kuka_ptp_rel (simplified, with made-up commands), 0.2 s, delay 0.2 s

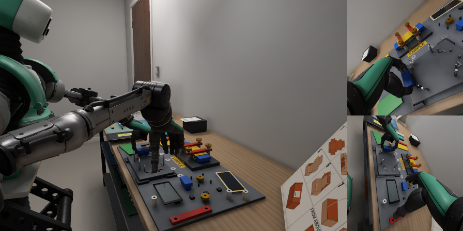R joints 57 85 -46 131 94 -58 -7, 404 -212 150, 1 0 -100, 64 77 1, 96, tips 15 -12 123, 21 106 124, 4 106 125, -13 107 122, -28 104 102. L joints 70 48 -79 130 33 -87 80, 434 89 59, 2 1 -100, -100 -1 -2, 45, tips 15 -15 124, 24 -75 125, 7 -75 125, -10 -43 56, -22 -41 51. Torso joints 251. Base. Camera 212 -714 400, 40 89 -23, 91 -41 1

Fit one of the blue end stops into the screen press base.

L: PTP_REL {A1 -0.27, A2 0.03, A3 -0.21, A4 -0.14, A5 -0.40, A6 0.28, A7 0.07}
L: GRIP(31.6)
L: SET_thumb({thumb_x -1.0, thumb_y 12.3, thumb_z 2.0})
L: SET_index({index_x 0.8, index_y -5.6, index_z 1.0})
L: SET_middle({middle_x 0.3, middle_y -6.9, middle_z 1.9})
